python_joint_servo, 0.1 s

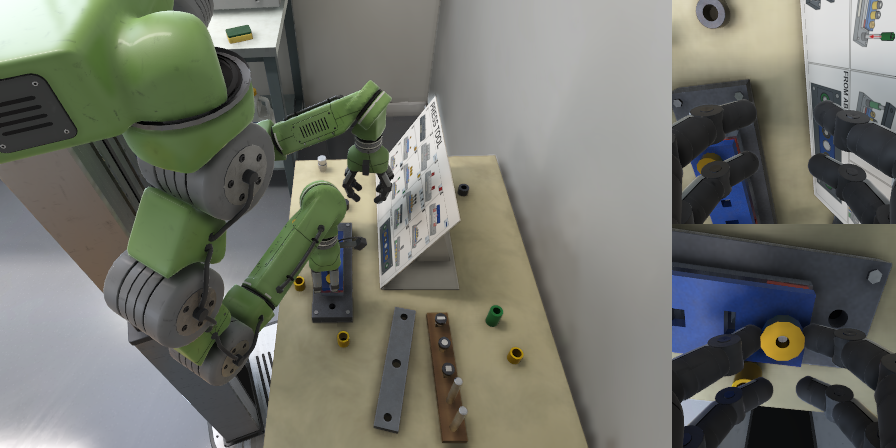R joints -39 -46 39 107 137 128 -85, 220 -69 78, -6 1 -100, -18 -98 0, 21, tips 19 -19 146, 18 18 146, -18 15 146, -18 -15 145. L joints -20 -26 53 87 119 149 -69, 388 85 149, 0 0 -100, 88 -48 0, 33, tips 19 25 147, 18 -24 146, -18 -24 147, -18 24 146. Torso joints 834. Base. Camera 113 -603 927, 17 62 -77, 94 -32 -5
right.servo_j([-0.682, -0.809, 0.681, 1.870, 2.394, 2.233, -1.491])
right.gripper.move(0.021)
right.move_thumb(0.019, -0.019, 0.146)
right.move_index(0.018, 0.018, 0.146)
right.move_middle(-0.018, 0.015, 0.146)
right.move_ring(-0.018, -0.015, 0.145)
left.servo_j([-0.347, -0.457, 0.918, 1.510, 2.085, 2.597, -1.209])
left.gripper.move(0.033)
left.move_thumb(0.019, 0.025, 0.147)
left.move_index(0.018, -0.024, 0.146)
left.move_middle(-0.018, -0.024, 0.147)
left.move_ring(-0.018, 0.024, 0.146)
torso.move(0.834)
base.move(0.000, 0.000, 0.000)

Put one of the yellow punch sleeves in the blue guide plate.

right.servo_j([-0.680, -0.758, 0.601, 1.918, 2.417, 2.221, -0.998])
right.gripper.move(0.003)
right.move_thumb(0.019, 0.000, 0.138)
right.move_index(0.018, -0.009, 0.133)
right.move_middle(-0.018, -0.009, 0.133)
right.move_ring(-0.018, 0.008, 0.133)
left.move_middle(-0.018, -0.024, 0.146)
